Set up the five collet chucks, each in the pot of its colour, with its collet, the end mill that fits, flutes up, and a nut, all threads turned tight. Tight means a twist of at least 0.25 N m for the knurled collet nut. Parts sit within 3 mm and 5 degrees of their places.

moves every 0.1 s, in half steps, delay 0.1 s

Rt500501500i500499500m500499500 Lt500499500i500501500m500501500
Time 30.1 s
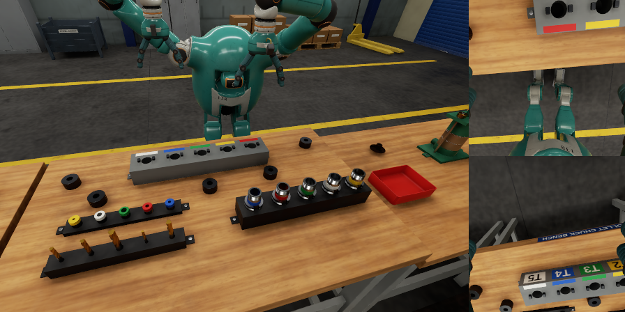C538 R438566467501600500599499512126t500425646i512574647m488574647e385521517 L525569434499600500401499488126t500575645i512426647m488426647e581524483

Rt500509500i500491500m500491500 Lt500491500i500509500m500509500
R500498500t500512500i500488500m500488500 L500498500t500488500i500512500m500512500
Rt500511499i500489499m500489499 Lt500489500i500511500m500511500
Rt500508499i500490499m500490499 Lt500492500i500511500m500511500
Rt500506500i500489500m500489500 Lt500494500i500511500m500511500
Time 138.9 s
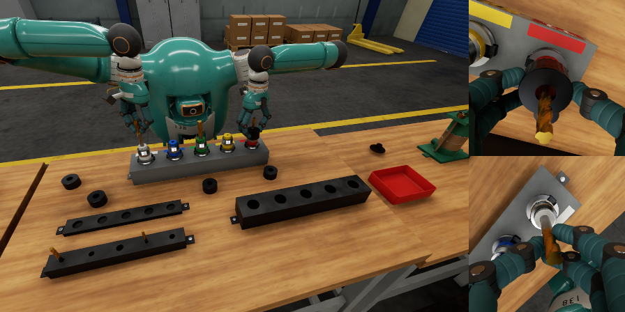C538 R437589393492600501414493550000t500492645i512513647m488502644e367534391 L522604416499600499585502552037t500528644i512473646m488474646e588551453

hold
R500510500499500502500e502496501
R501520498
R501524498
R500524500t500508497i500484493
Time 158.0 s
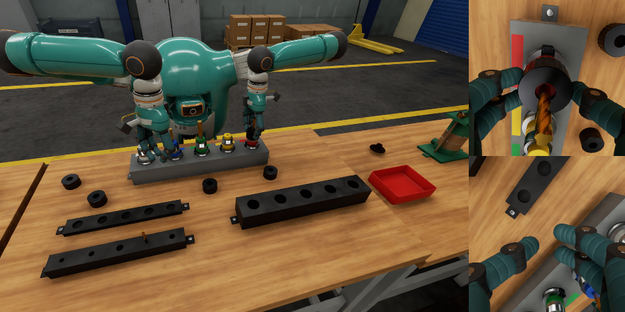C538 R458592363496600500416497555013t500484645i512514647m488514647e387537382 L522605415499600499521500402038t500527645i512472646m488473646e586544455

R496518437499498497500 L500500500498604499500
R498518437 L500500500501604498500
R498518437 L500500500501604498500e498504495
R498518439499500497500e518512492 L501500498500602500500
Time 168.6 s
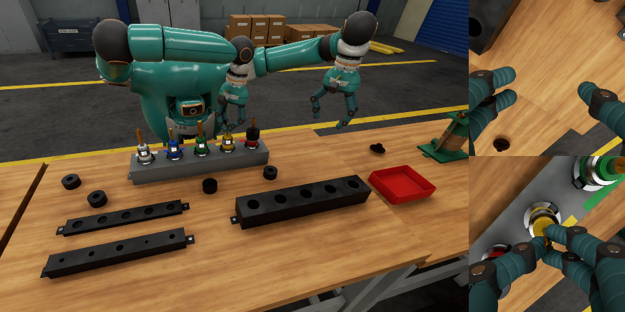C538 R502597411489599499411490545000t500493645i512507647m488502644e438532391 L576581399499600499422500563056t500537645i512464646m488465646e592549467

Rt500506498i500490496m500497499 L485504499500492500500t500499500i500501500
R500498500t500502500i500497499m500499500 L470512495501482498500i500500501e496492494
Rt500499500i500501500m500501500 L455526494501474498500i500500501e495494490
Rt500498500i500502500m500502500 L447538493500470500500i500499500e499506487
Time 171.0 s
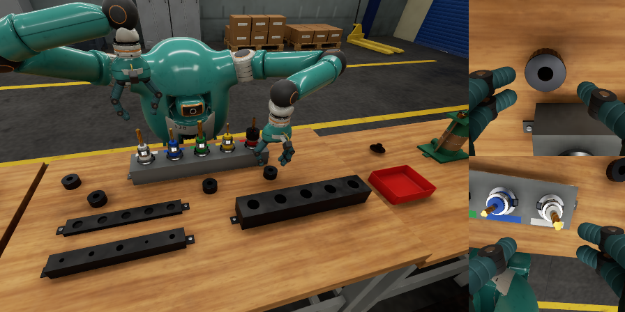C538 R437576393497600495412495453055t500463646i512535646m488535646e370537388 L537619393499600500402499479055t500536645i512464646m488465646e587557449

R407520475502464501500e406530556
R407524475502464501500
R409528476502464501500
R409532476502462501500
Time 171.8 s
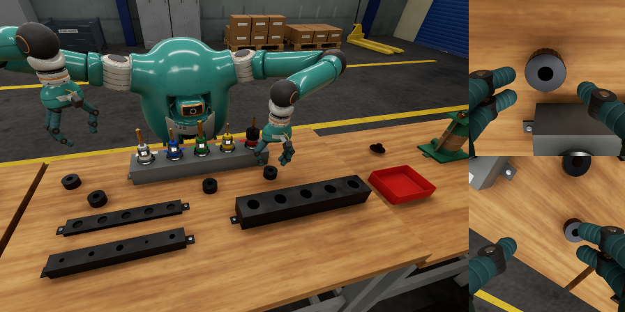C538 R397590382501600497449498414055t500463646i512535646m488535646e334547418 L537619393499600500402499479055t500536645i512464646m488465646e587557449

R430566482502462501500
R440574484502464501500
R456578487502466501500
R471576493502468501500
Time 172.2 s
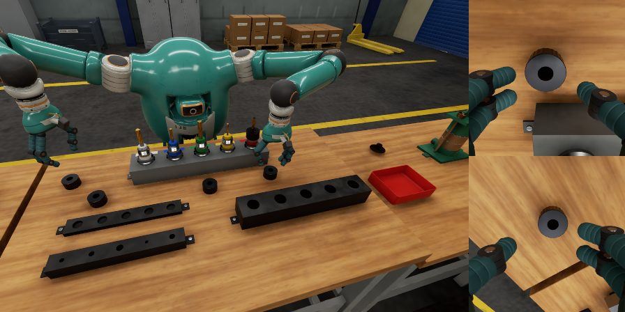C538 R381608378501600500477500403055t500463646i512535646m488535646e329546432 L537619393499600500402499479055t500536645i512464646m488465646e587557449

R484562498500476500500
R494542500500484500500
R498522499500492500500
hold
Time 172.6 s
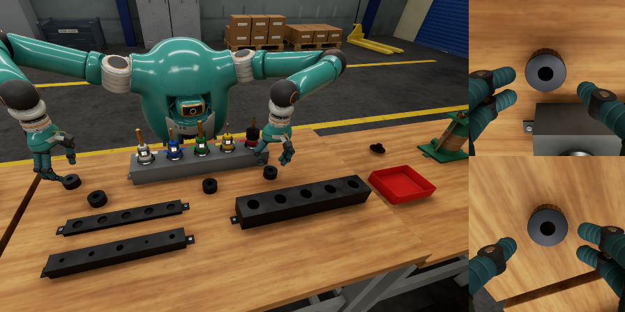C538 R379618377500600500490500400055t500463646i512535646m488535646e329546432 L537619393499600500402499479055t500536645i512464646m488465646e587557449

hold
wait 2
R502512501 L500514500
R502526501 L500528500
R502536501 L500536500
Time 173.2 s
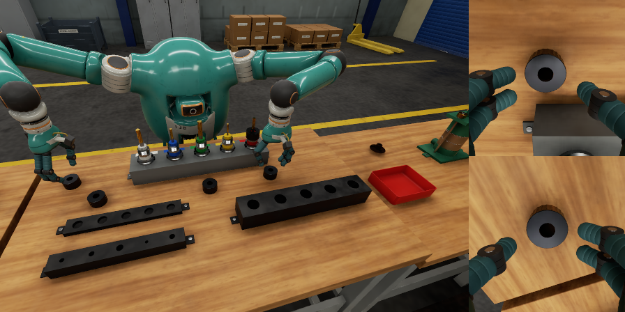C538 R379619377501600500490500400055t500463646i512535646m488535646e329546432 L537620393499600500402499479055t500536645i512464646m488465646e587558449

R500536500 L500538500
R500530500 L500532500
R500524500 L500524500
R500514500 L501514498
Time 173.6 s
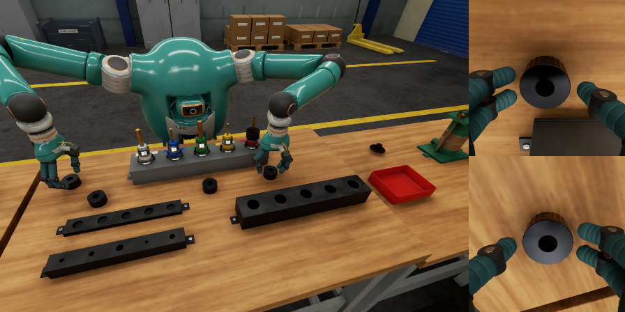C538 R379626377500600500490500400055t500463646i512535646m488535646e329547429 L537628393499600500402499479055t500536645i512464646m488465646e588561448

hold
hold
hold
Rt500505500i500495500m500495500 Lt500496500i500505500m500505500
hold
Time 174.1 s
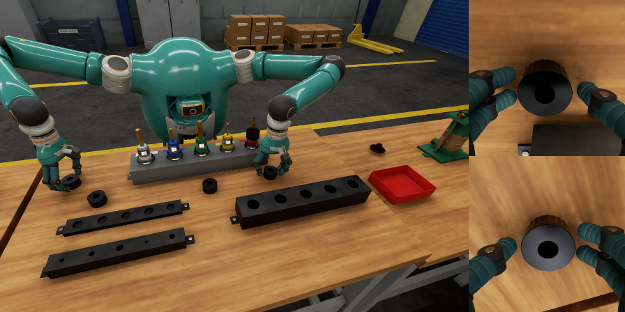C538 R379628377500600500490500400055t500464646i512535646m488535646e330548429 L537630393499600500402499479055t500536645i512464646m488465646e587562448

Rt500505500i500495500m500495500 Lt500496500
Rt500505500i500495500m500495500 Lt500496500i500505500m500505500
Rt500505500i500495500m500495500 Lt500496500
Rt500502500i500495500m500495500 Lt500496500i500504500m500504500
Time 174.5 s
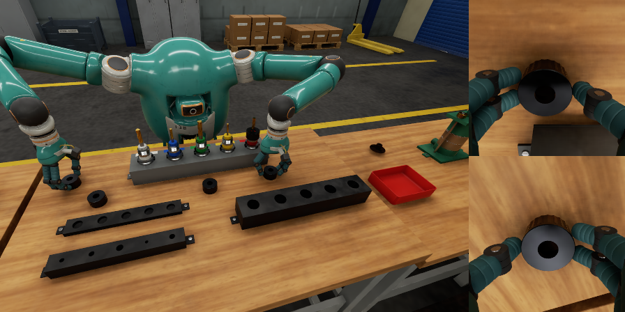C538 R379628377500600500490500400043t500470646i512529647m488529647e330548429 L537630393499600500402499479044t500531645i512470646m488470646e588562448

Rt500506498m500496499 Lt500501500i500504500m500499500
Rt500518495i500488497m500488497 Lt500495499i500504499m500504499
Rt500528489i500480493m500480493 Lt500483495i500512497m500513497
Rt500530487i500478492m500477492 Lt500472490i500520494m500521494
R502492501500496500500t500530487i500477492m500476492 L499488502t500471489i500522493m500522493
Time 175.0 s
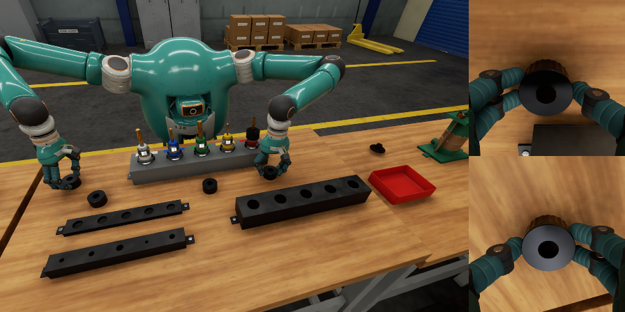C538 R379628377500600500490500400039t500472645i512527646m488528646e330548429 L537630393499600500402499479040t500529645i512472646m488472646e588562448

R506478500500492500500 L499470502t500471489i500523493m500523493
R514464503500488500500t500529488i500476492 L500454500m500524493
R526456506500482500500 L500446500
R536450507500478500500 L500442500500496500500
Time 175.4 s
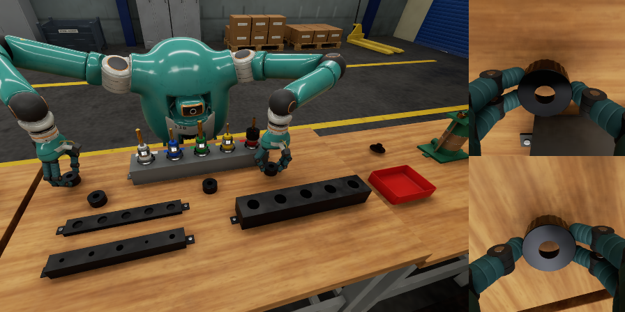C538 R381623378500600500498500400038t500473645i512527646m488528646e330547429 L537622393499600500402499479038t500527645i512473646m488472646e587559449

R540446507500474500500 L500436500500488500500
R544444508500472500500 L495426502500480500500
R545446511500470500500e502502484 L486418503500472500500e488462498
R547446512500470500500e514506464 L477416504500466500500e484460492
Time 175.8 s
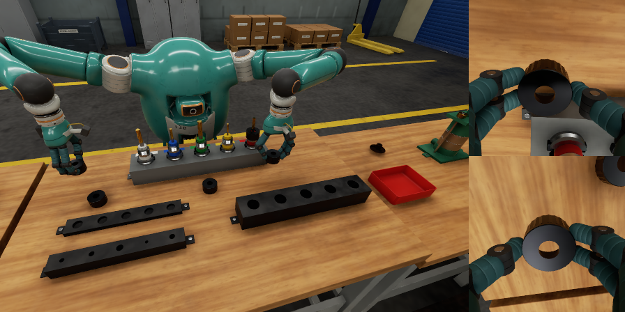C538 R389612379500600500515500401038t500473645i512527646m488528646e331548426 L537610393499600500404499471038t500527645i512473646m488472646e587554449

R550446510502470501500e519504456 L467420507500466500500e477464487
R551444507500472500500 L457426507500466500500
R556440511500468500500 L445434509500464500500
R553444512500468500500 L437438513500464500500
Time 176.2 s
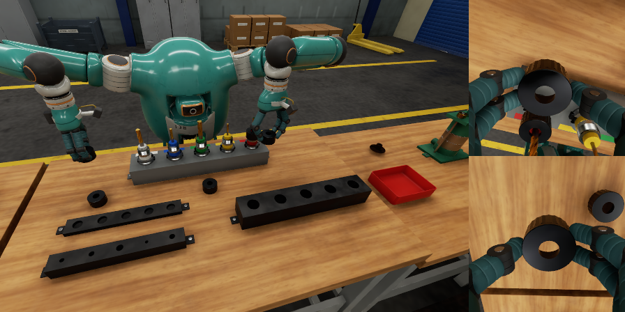C538 R400601382501600500536500407038t500473645i512527646m488528646e334548418 L530592394499600500415499447038t500527645i512473646m488472646e583546446

R550448510500470500500 L430448514500466500500
R552448509500470500500 L424456514500466500500
R554452510500472500500 L422464513500464500500
R556452511500472500500 L418472514500464500500e450462468
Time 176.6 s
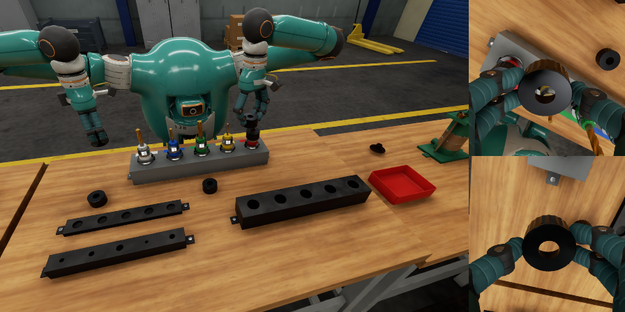C538 R411589384500600500557500418038t500473645i512527646m488528646e342547406 L515580397499600500432499426038t500527645i512473646m488472646e575539439

R558454511500470500500 L414480517500464500500e448464469
R555460512501472498500 L414488517500464500500e443466470
R553466512501474498500 L413494516501466503500
R550476510500476500500e548484469 L417502515499466502500
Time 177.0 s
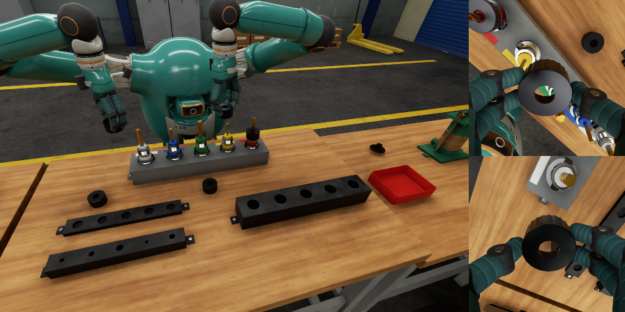C538 R425578388500600500576500434038t500473645i512527646m488528646e356543394 L494575401500600500458500409038t500527645i512473646m488472646e559529430

R544490508500480500500e542488475 L421510515500466500500
R534502507500484500500 L435516514500472500500
R518514505500486500500 L456520509499480502500
R507516503501492498500 L479518505499488502500
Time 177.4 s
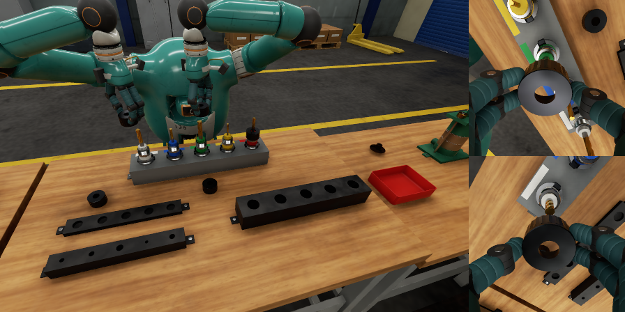C538 R433576389500600500584500445038t500473645i512527646m488528646e363542390 L479577404500600500477500403038t500527645i512473646m488473646e550526426

R504508501499496497500
L500500500
R500498500500500500500
hold
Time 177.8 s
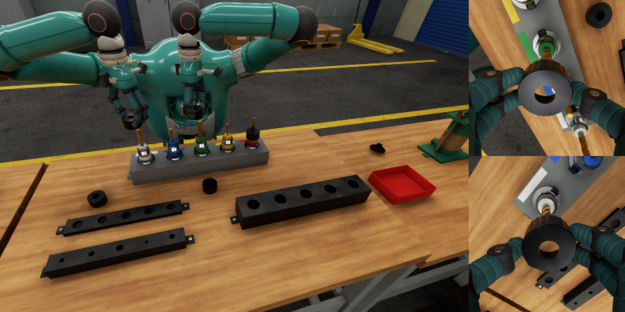C538 R434579390501600500586499449038t500473645i512527646m488528646e363543389 L476580404499600500483500401038t500527645i512473646m488472646e548526425

hold
R505512508 L511510498502500501500
R509526516502500501500 L521522495
R506536511 L517534496
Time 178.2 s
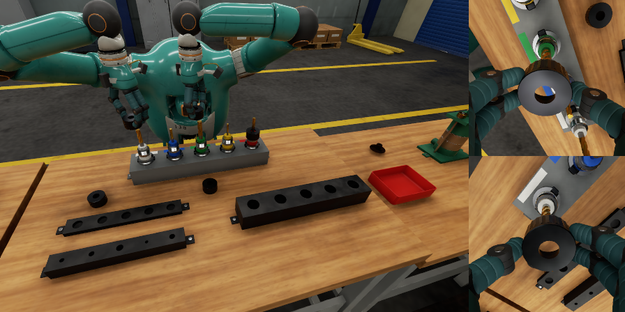C538 R435580390501600500586499449038t500473645i512527646m488528646e363543389 L477581404499600500483500402038t500527645i512473646m488473646e549527425

R503544503 L507540498
R497548501 L500546500
R497548501e491514501 L498548499
R500546500e491512501 L500548500
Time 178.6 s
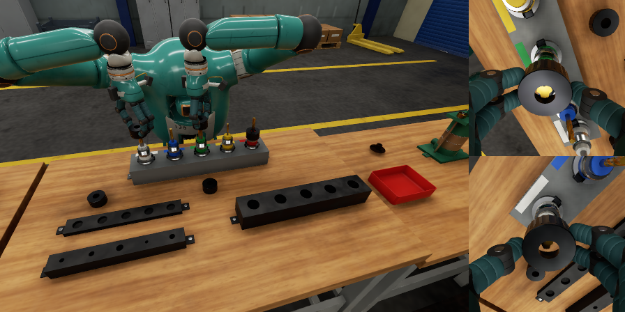C538 R436589392500600501586500449038t500473645i512527646m488528646e363547388 L479590403499600501483500402038t500527645i512473646m488473646e552531423

R500544500 L500546500e497516490
R500536500 L500536500e497512492
R500526500 L500526500e500508496
R499518502 L500518500
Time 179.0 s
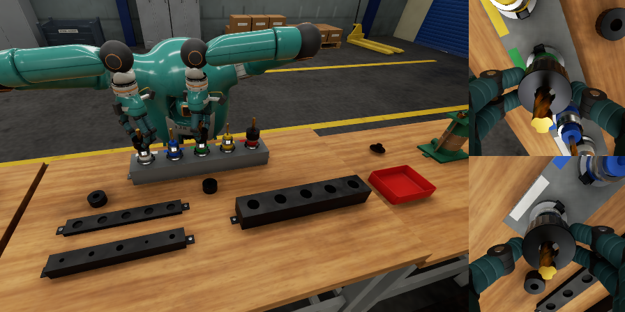C538 R436599391500600501586500449038t500473645i512527646m488528646e362550387 L479600403499600501483501402038t500527645i512473646m488473646e552535421

R501512503 L500512500
hold
hold
hold
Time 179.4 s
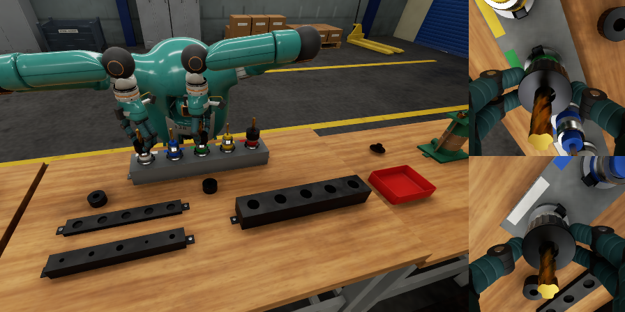C538 R436602392500600501586500449038t500473645i512527646m488528646e361551387 L479602403499600501483500402038t500527645i512473646m488473646e552536421

hold
L502502501
L503502499
hold
L502502501
L503502503
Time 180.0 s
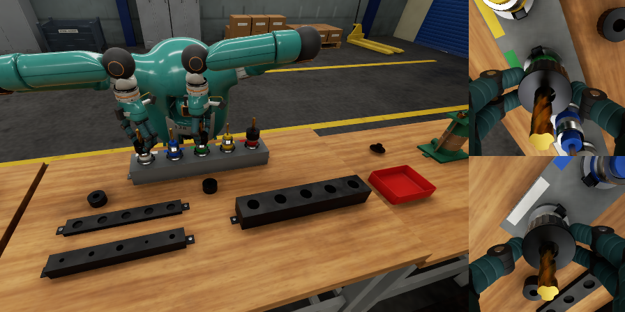C538 R436602392500600501586500449038t500473645i512527646m488528646e361551387 L479602403498600501483501402038t500527645i512473646m488473646e552536421

L502502505
L499502504
L497502503
hold
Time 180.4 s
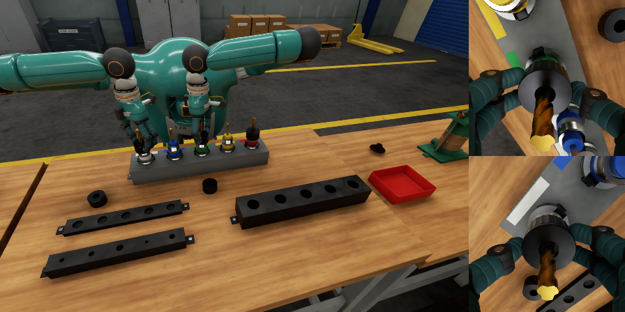C538 R436602392500600501586500449038t500473645i512527646m488528646e361551387 L479602404499600501483501402038t500527645i512473646m488473646e552536421

L497502501
L499500497
L500498496
hold
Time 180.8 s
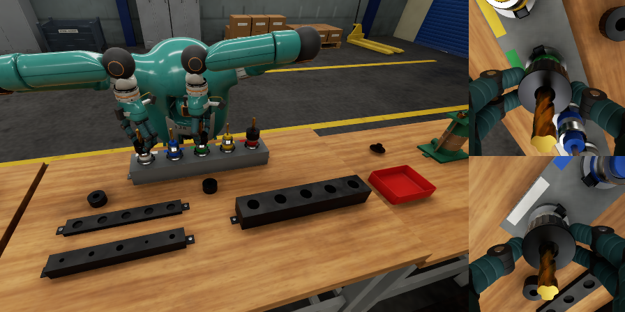C538 R436602392500600501586500449038t500473645i512527646m488528646e361551387 L479603404499600501483501402038t500527645i512473646m488473646e552536421

L501498498
hold
L502500501
hold
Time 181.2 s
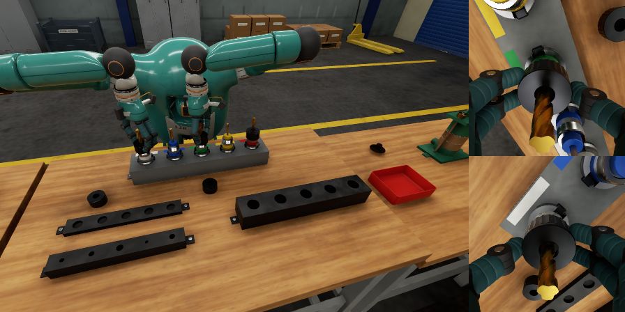C538 R436602392500600501586500449038t500473645i512527646m488528646e361551387 L479603403499600501483501402038t500527645i512473646m488472646e552536421

hold
Rt500528489m500475492
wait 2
R500504500500502500500 L500502500500502500500
R500508500500510500500 L500506500500510500500
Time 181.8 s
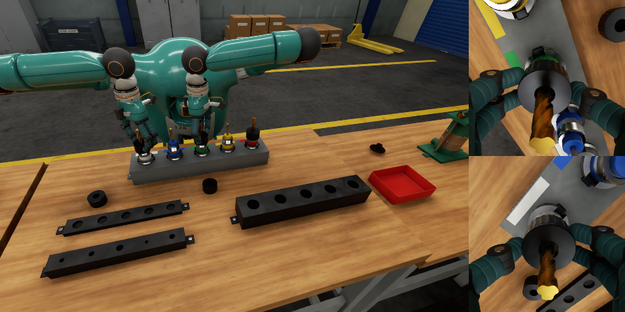C538 R436602392500600501586500449038t500473645i512527646m488528646e361552387 L479603403499600501483501402038t500527645i512473646m488472646e552537421

R500504500500544500500 L498506499500544500500
R500504500502582501500 L498502499500580500500
R500504500502600501500e500488504 L498500499500596500500
R500504500501604503500 L498500499500602500500
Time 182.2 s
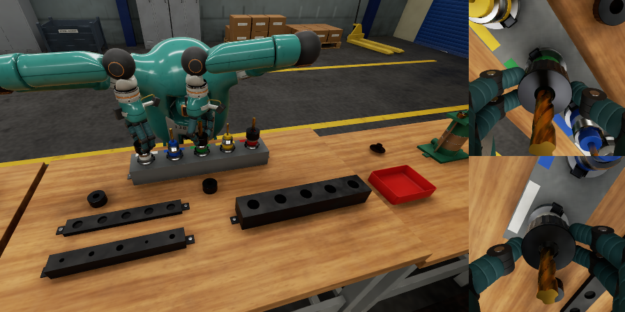C538 R436602392501600501565500424038t500473645i512527646m488528646e361551387 L479604404499600501452500412038t500527645i512473646m488472646e552540419

R500504500501604503500 L498500499499604502500
R501504498502604501500e502486505 L498500499499602502500e503520493
R501504498502606501500 L498500499499604502500
R501502498500604500500 L498500499499604502500
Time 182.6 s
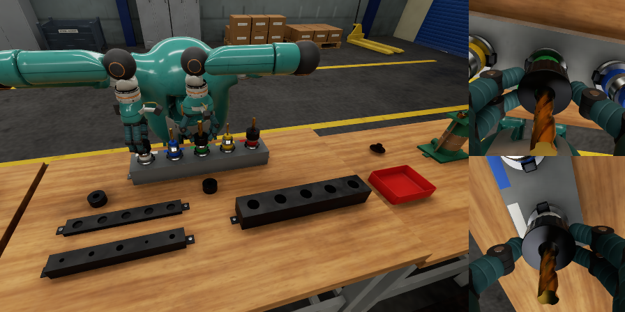C538 R436602392501600501492501400038t500472645i512527646m488528646e361548388 L479604404499600501404499471038t500527645i512473646m488472646e552545417

R501502498500604500500 L498500499499602502500
R501504498502604501500e500488504 L498500499499602502500e500518494
R501502498502606501500 L500500500500604500500
R499502497502606501500 L500500500500604500500
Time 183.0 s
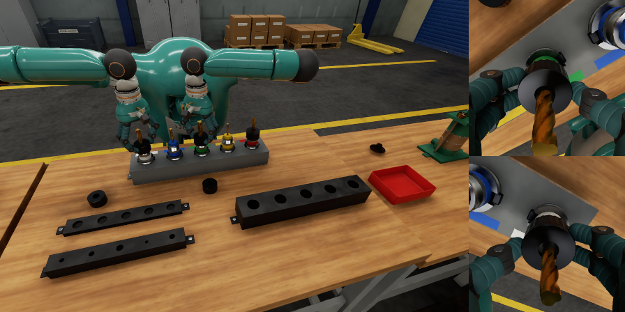C538 R437602392501600501417501444038t500473645i512527646m488528646e362545389 L479604404499600501417499555038t500527645i512473646m488472646e552551415

R499504497500604500500 L500500500499602502500e501518496
R499502497500604500500 L500500500501602503500
R499502497500604500500e500488506 L500500500502602501500
R499502497502606501500 L500500500502604501500
